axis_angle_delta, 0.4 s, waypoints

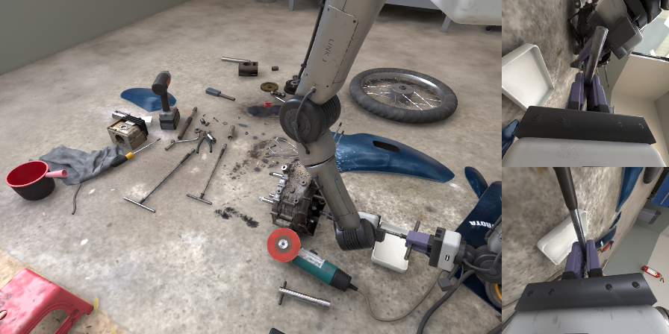R -23 -75 122, -63 50 -59, -64 9 76, 8. L 20 16 146, -42 -87 -26, -20 -19 96, 10. Base. Camera 541 -349 839, -73 -11 -68, -16 99 0

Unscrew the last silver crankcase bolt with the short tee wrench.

right position: 0.0 -0.1 -0.1; rotation: -0.96 0.17 -0.24 0.6; gripper: 0.0
left position: -0.1 -0.1 0.1; rotation: 0.43 0.87 0.26 56.4; gripper: 0.0
base: 0.0 0.0 0.0
